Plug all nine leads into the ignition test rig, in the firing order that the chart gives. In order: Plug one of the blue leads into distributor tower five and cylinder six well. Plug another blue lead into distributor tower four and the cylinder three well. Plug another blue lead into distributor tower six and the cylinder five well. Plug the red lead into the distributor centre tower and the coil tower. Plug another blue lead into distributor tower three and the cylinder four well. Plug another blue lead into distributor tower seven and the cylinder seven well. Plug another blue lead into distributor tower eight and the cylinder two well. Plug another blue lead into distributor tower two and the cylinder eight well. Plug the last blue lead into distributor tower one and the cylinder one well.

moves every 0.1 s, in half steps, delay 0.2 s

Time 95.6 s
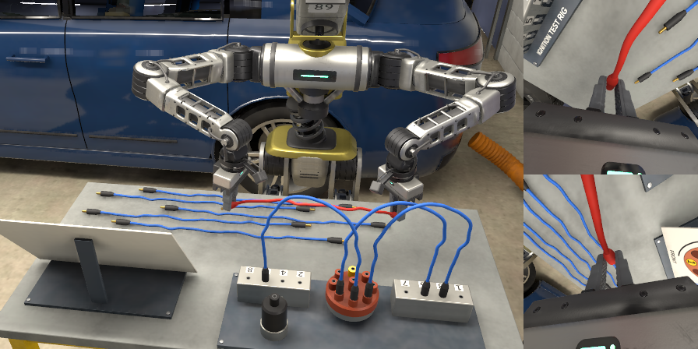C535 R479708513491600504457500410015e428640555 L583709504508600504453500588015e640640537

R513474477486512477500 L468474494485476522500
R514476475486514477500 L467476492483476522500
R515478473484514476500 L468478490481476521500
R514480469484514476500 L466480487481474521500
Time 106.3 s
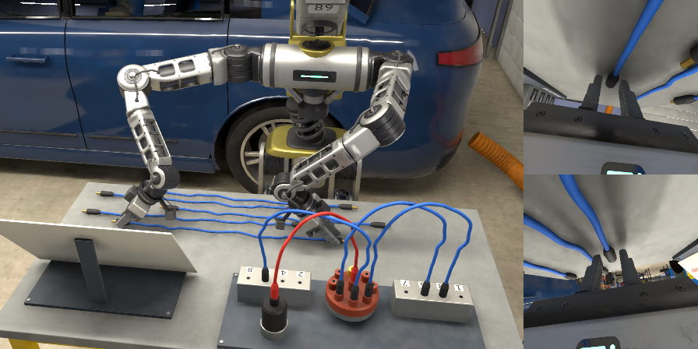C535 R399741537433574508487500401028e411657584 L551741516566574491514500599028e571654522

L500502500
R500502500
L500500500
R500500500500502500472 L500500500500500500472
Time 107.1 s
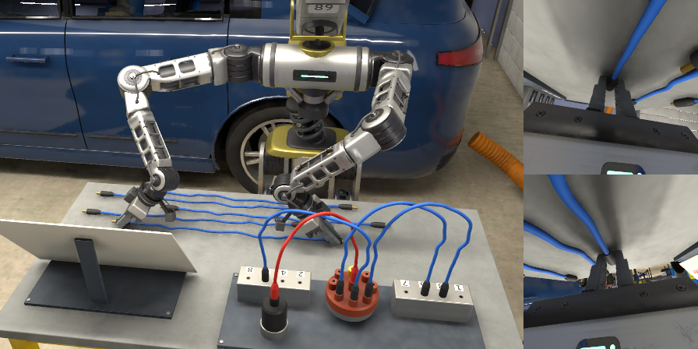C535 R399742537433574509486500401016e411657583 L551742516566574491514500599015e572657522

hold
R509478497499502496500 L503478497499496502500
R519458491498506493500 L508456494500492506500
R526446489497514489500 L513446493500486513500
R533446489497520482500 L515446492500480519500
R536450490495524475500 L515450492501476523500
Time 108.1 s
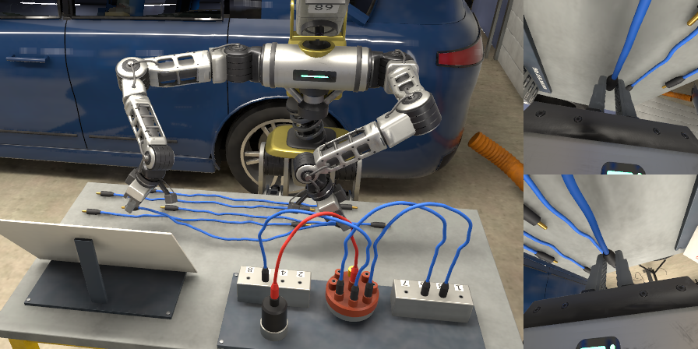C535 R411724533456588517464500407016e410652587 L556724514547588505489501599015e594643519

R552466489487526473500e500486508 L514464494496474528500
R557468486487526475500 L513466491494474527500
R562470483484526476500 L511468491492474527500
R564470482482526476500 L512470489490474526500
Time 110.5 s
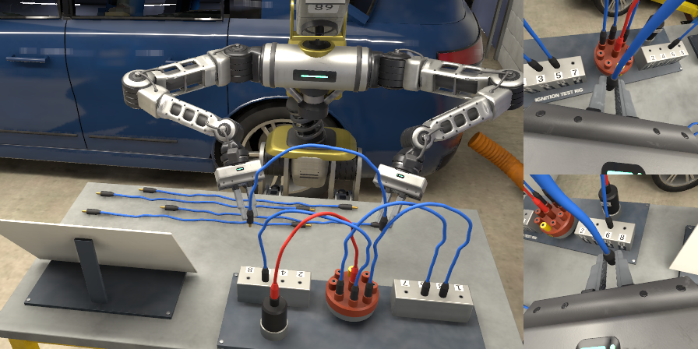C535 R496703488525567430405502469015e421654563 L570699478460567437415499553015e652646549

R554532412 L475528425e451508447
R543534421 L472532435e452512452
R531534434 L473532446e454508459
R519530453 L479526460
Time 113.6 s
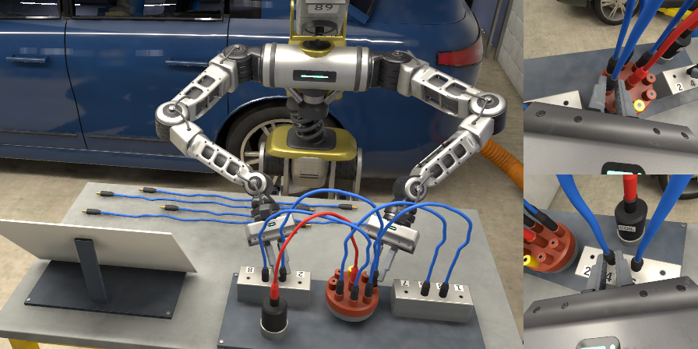C535 R511720463525565428405503469015e442666545 L562716456460565435415500553015e637655533

R500536500 L498536499
R498532499
R498524499 L500524500
R500516500e504488495 L500514500
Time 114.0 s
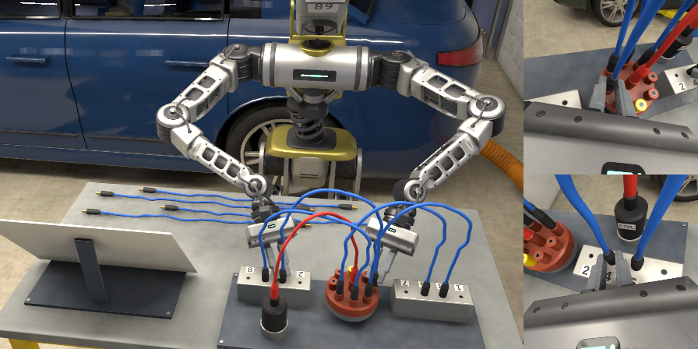C535 R511722463525564428405502469015e443667545 L562717456459564434415500553015e637656533

R500506500e501486496 L500506500
R498500499 L500498500
R498498499 L499496502
hold
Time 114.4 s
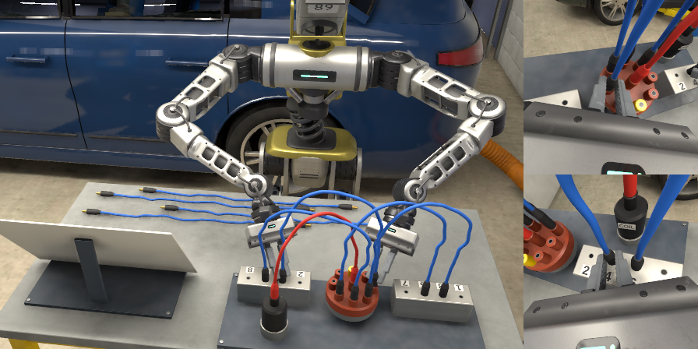C535 R511722463525565429405503469015e443666544 L562717456460565435415500553015e637655533

hold
L499496502
hold
R500498500500500500510 L499498502500500500510
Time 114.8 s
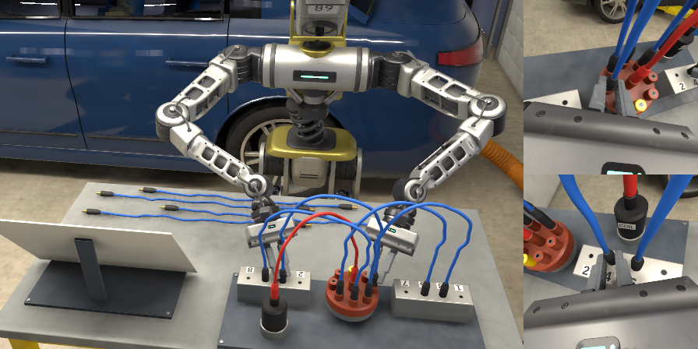C535 R511722463525566429405503469015e443665544 L562717456460566436415500553015e637655533

R500500500498500499508 L499498502500500500508
hold
L503504499
R497494510 L506496506
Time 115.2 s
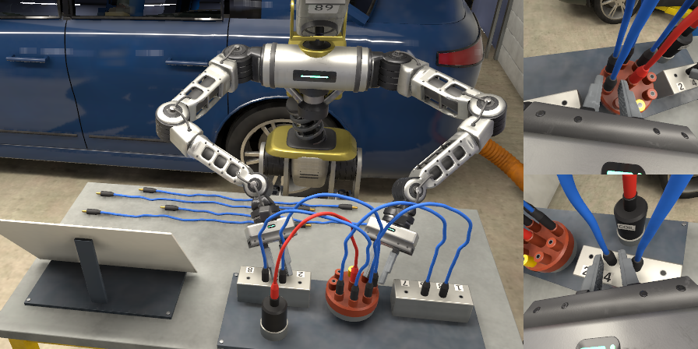C535 R511721463525566429405503469023e443665544 L562716456460566436415500553025e636654533

R490482526 L512482523
R481468542 L519470539
R472462558502496501500e478490516 L523464553501502498500e541474536
R462466568508490502500e443462543 L525466560506508495500
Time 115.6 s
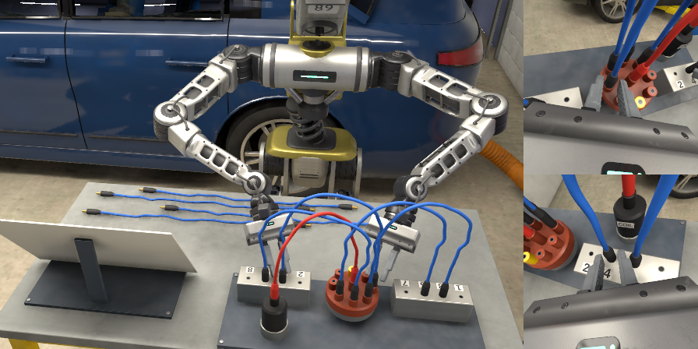C535 R510719467526566429405503469023e438664547 L563714459460566436415500553023e641653536

R457470572515482505500e444446545 L522472563513518491500
R456478568520476508505e451440543 L519480560519524487505
R458486560524474512500e463450537 L515486553520526483500
R460488555525474514500e473458533 L512492548520526481500e502476507
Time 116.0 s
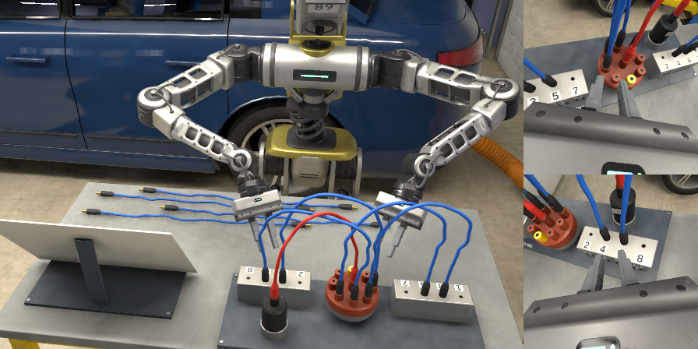C535 R502712481529571436408503461025e426654557 L569707472458571444420500560024e648645544

R461492553525474514500e478464529 L511494545520526481500e502476507
R460496555525474514500 L512498548521526479500
R458494554522474515500 L511496547519526479500
R456496553522474517500 L508498549517524478500
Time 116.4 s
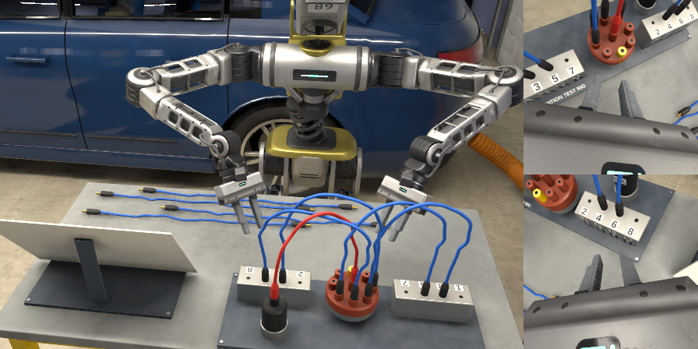C535 R494709492532582453416502446028e422648562 L571706481459582461431500572028e649640545

R454500553521476519500 L509502547515524478500
R452502554519476519500 L509504547513526477500
R452502554519476520500 L509506547514524475500
R450504554518476522500 L509506545512524474500
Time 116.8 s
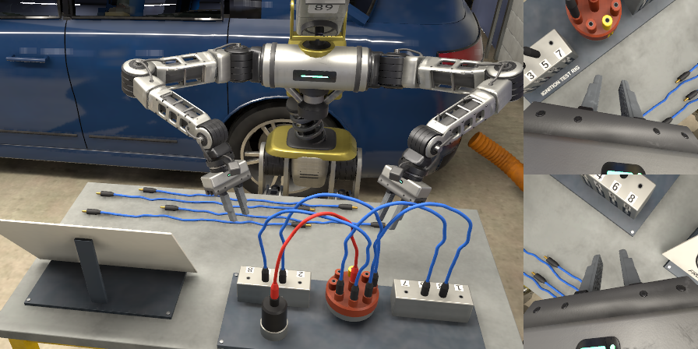C535 R483709505527593475428502430028e418645569 L574705493469593481448500585028e647637545

R451506552518476522500 L510508543512524474500
R449508551518476522500e493490517 L509510545510524474500e479480485
R449508551516476524500e493490515 L509512545510524474500e476480484
R449508549513476525500e493494517 L510512543508524473500e474484482
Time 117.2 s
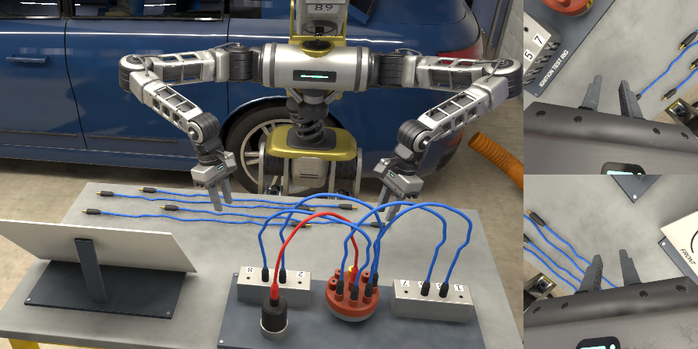C535 R474709515517598489440501420028e416644573 L575707502483598492462500592028e645635542

R452510548513476525500e493498515 L508514540506524475500e470486480
R450512547513476525500e493500515 L507516538504524474500
R450514547511476526500e493500517 L507516538504524472500
R452514546509476526500 L507516538504524472500
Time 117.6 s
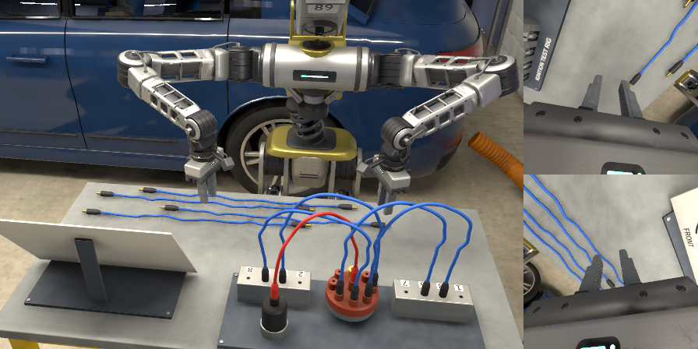C535 R462711527498600502457501410028e414643577 L578710512504600500482501598028e637630537

R453514542509476526500 L510518536502524473500
R454516540508476528500 L508520534500524473500
R454518540508478530500 L506522533499522470500
R452520540505482531500 L507524531499520470500
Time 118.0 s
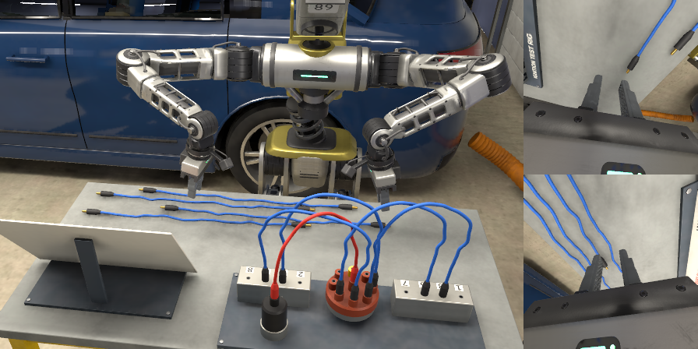C535 R452714535480598506472500404028e413643580 L579713519522598500498501600028e631628533

R452524540505486533500 L509526532497514468500
R454528540506492535500 L509530532496508465500
R455530536506496535500 L508534530496504465500
R461536532505500533500 L507538523495500467500e427552471
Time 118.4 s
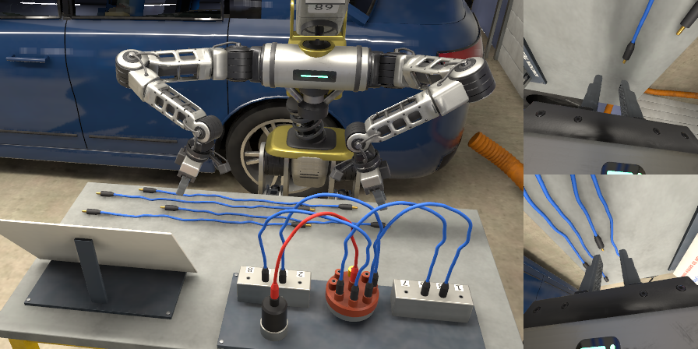C535 R442719544457590506486500401028e412646583 L581718526543590494512500599028e618629527

R466542527504500528500 L506544521496500472500e443562476
R475542521502500520500e505528485 L505544516497500482500e459554485
R486536512 L503536509499500491500
R494524506 L501524504
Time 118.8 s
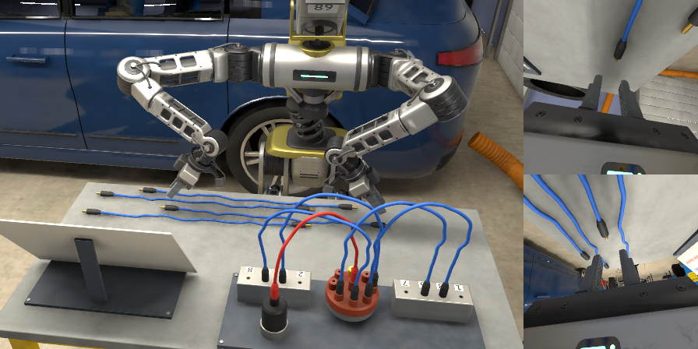C535 R433727551435576508488500401028e413651578 L582727532565576491514500599028e600641520

R497510501500500500500 L499512502
R500502500
hold
hold
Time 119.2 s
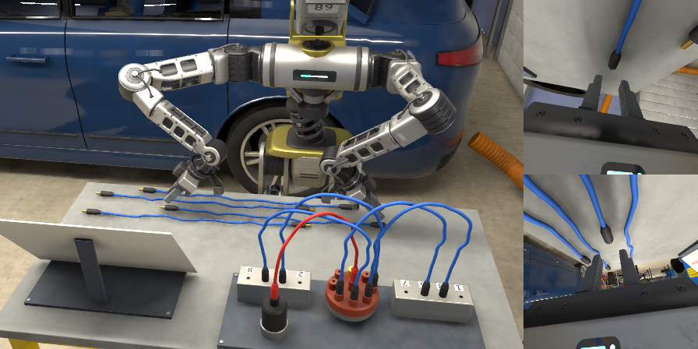C535 R431732553434575508487500401028e413653577 L583731533566574490514500599028e598644519

R500512500 L503512499
R500524500 L505524497502498501500
R500532500e506520487 L503534499e506534495
R501534498499500502500e504528493 L500536500e509546497
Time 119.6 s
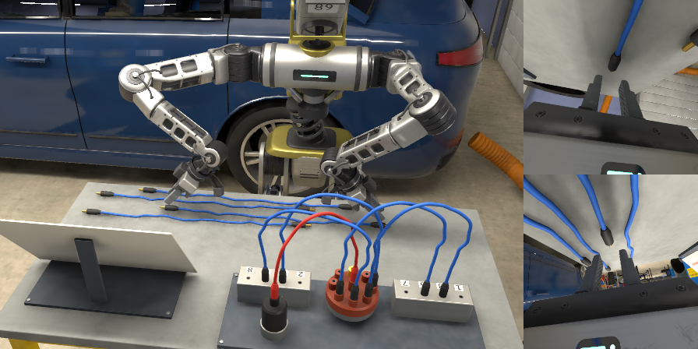C535 R431733553434575509487500401028e414653577 L583733532566574491514500599028e598645519

R500530500e501520496 L500530500e508538500
R500522500500500500500e504514495 L500522500
R501514498 L500514500
R500508500 L500508500
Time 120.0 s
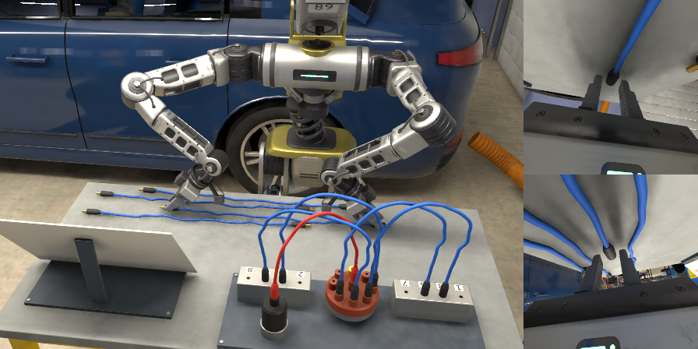C535 R431740553433574509487500401028e415658574 L583740532566574492513500599028e599653519

hold
L500502500
R500500500500500500472 L500502500500500500472
hold
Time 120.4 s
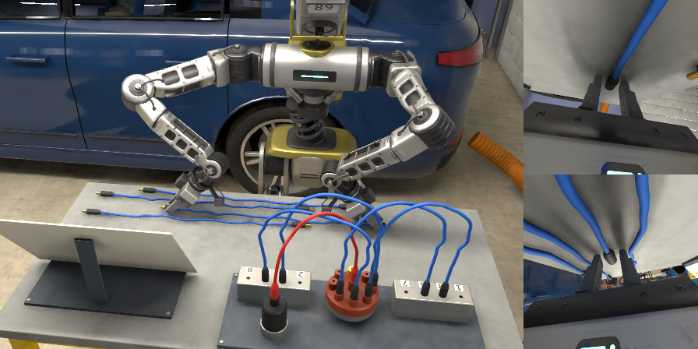C535 R431741553433574509487500401028e415659574 L583741532566575492513500599028e599654519

hold
hold
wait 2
R508480494501502498500 L502480494499498502500
R516460488500506494500 L505458489500494506500
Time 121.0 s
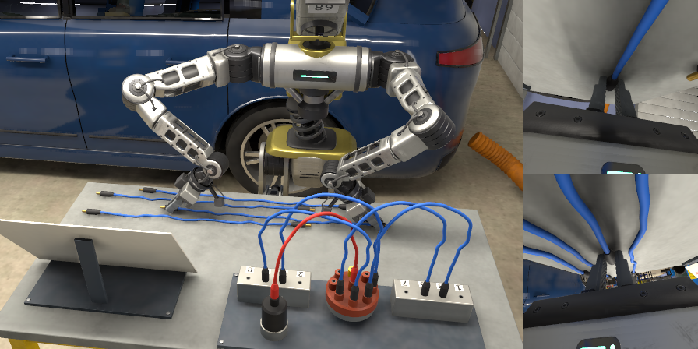C535 R431741553433574509487500401015e415659574 L583742532566575492513500599015e599654519

R524448484497514489500 L509448486500486513500
R529448482497520482500 L511448485501480517500
R533452481494524477500 L511452485501476523500
R534456483493526475500 L510456486501474525500
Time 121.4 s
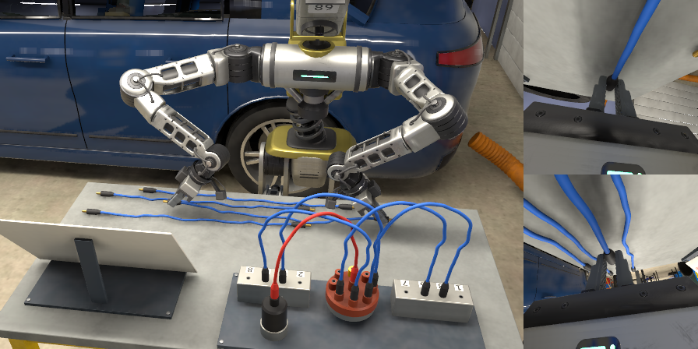C535 R435733550439578512480500402015e414656575 L585733530562579496506500600015e606648520

R536460484491526474500 L510460486498474527500
R539462481489524474500 L511462485498474527500e576470540
R542464479489524474500 L511464485496474528500
R546466479489526476500e498484506 L511466485494476527500
